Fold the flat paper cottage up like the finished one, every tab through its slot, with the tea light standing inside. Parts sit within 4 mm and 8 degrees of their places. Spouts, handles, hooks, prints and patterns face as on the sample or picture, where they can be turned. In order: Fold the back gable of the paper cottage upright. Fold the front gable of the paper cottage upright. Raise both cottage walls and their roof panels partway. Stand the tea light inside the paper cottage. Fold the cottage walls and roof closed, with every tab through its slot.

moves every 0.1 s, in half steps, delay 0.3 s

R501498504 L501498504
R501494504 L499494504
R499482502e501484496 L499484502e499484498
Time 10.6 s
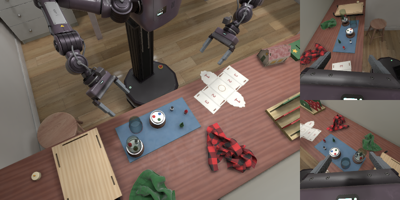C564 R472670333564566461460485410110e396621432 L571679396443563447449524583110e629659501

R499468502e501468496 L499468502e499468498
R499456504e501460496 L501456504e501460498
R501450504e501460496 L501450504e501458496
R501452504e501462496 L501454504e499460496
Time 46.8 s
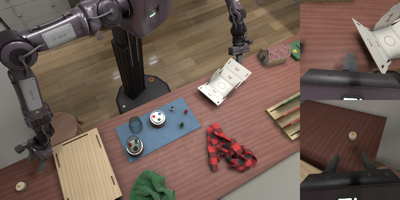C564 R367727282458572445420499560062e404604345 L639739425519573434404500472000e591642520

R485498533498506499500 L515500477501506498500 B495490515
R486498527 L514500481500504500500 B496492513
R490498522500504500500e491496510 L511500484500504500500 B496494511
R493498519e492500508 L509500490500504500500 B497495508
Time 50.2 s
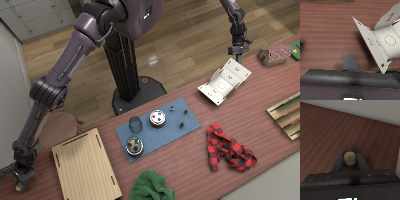C564 R345742259459572444419500559037e416637329 L639739426519573435404500471000e579648516

R509484507500496500500
R520470512500490500500
R533460524500484500500
R553456535498478499500
R569458544500472500500
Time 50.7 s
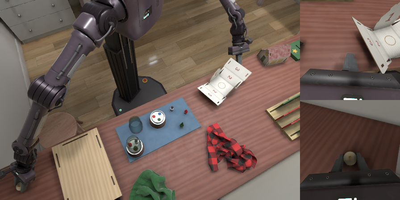C564 R346741260460572444419500558037e416634328 L638739426519573435404500471000e579648516

R579462546500468500500
R582466549500466500500
R585472552501464498500
R587474553501464498500
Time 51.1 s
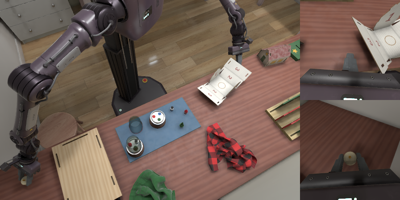C564 R357732266469572438411500545037e412616327 L639739426519573435404500471000e579648516

R587476553498466499500
R587476553498466499500
R587478553501464498500e498474508
R585476554501464498500
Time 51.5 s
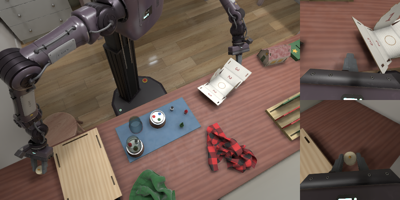C564 R376726277485572432402500521037e411604330 L638739426519573435404500471000e579648516

R585476554501464498500
R587478553500464500500
R588478551500466500500
R590480552501466498500
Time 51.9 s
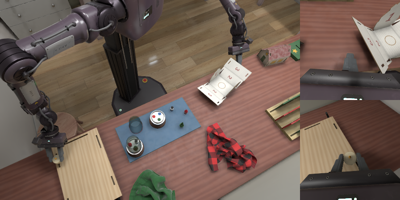C564 R395720288503572431400500495037e410598331 L639739426519573435404500471000e579648516

R588480549501464498500
R591482546500464500500
R591482546500466500500
R591480546501466498500
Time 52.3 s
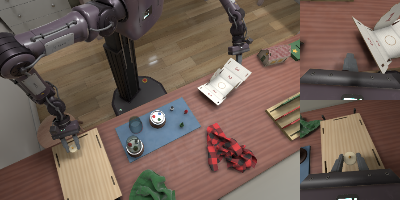C564 R415716298521572434405500470037e412593332 L639739426519573435404500471000e579648516

R589480545501466498500
R590482543500466500500e502482509
R592482544500466500500
R591480546501466498500
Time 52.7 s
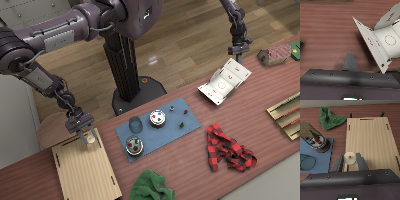C564 R436712308537572442416500446037e413590332 L639739426519573435404500471000e579648516

R589482547501466498500
R590482543500466500500
R592482544500466500500
R590486543501466498500
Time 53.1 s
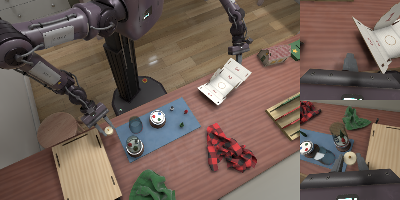C564 R456708317551572453432500426037e414586333 L639739426519573435404500471000e579648516

R590492543501468498500
R590498541500472500500
R591506539500474500500
R591514537500474500500
